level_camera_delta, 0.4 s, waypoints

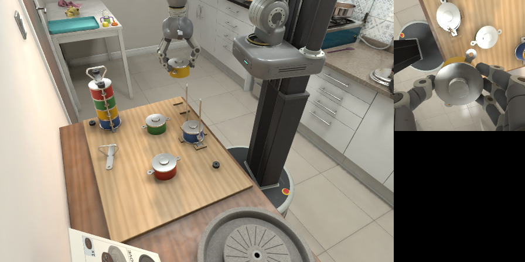R -66 423 923, -1 100 0, -100 -1 -9, 77, tips 0 -52 176, 30 38 178, 0 49 178, -30 38 178. Base. Camera 701, 1 64 77, 100 -1 0

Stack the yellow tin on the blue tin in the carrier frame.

R544462423500450500486t500525496i500486497m500485498r500485497 B500500500
